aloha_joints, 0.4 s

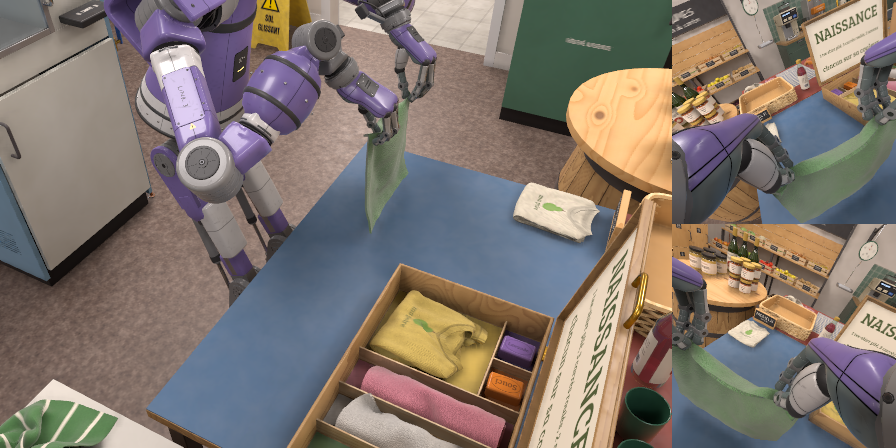R joints 63 39 -44 136 41 -99 66, 413 -75 1057, -1 21 -98, 100 7 0, 0, tips 18 43 122, 22 60 126, 4 56 125, -12 52 121. L joints 65 44 -46 137 44 -95 68, 412 87 1057, -1 -21 -98, -100 7 0, 0, tips 17 -42 123, 21 -57 126, 4 -56 125, -12 -51 122. Torso joints 491. Base. Camera 787 -1004 1699, -33 67 -66, 89 45 0
[1.126, 0.766, -0.796, 2.396, 0.759, -1.657, 1.188, 0.00, 0.017, -0.042, 0.123, 0.021, -0.057, 0.126, 0.004, -0.056, 0.125, -0.012, -0.051, 0.122, 1.095, 0.682, -0.763, 2.382, 0.717, -1.720, 1.158, 0.00, 0.018, 0.043, 0.122, 0.022, 0.060, 0.126, 0.004, 0.056, 0.125, -0.012, 0.052, 0.121, 0.491, 0.000, 0.000, 0.000]

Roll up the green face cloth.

[1.126, 0.765, -0.796, 2.395, 0.760, -1.657, 1.188, 0.00, 0.017, -0.059, 0.116, 0.020, -0.044, 0.121, 0.004, -0.050, 0.122, -0.012, -0.050, 0.122, 1.095, 0.682, -0.763, 2.382, 0.717, -1.720, 1.158, 0.00, 0.018, 0.057, 0.117, 0.021, 0.046, 0.121, 0.004, 0.050, 0.122, -0.012, 0.052, 0.121, 0.491, 0.000, 0.000, 0.000]
